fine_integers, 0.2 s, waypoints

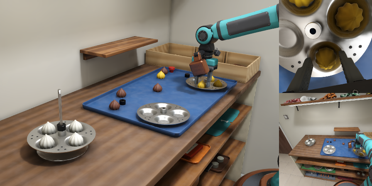R 527 30 33, 0 1 -100, -99 -10 0, 50. Camera -189 1239 492, 63 -69 -35, -73 -69 3
52725,2968,3332,-23274,21047,58,5005

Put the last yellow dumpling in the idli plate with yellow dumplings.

53198,3053,5023,-23264,21038,46,5005
